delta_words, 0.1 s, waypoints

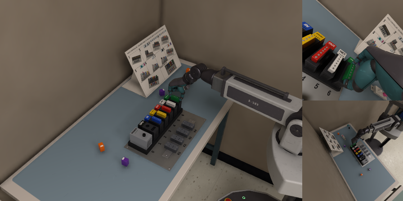R 144 1029 1236, 1 100 -2, -84 1 54, 24, tips 15 15 122, 15 74 123, 7 33 71, -8 28 65, -17 31 56. Base. Camera 1142, 1 65 76, 100 -1 0

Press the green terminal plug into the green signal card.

R down 8 tipaway 0 close 15t502527493i503473495m500500500r499501499l500500501 B500500500
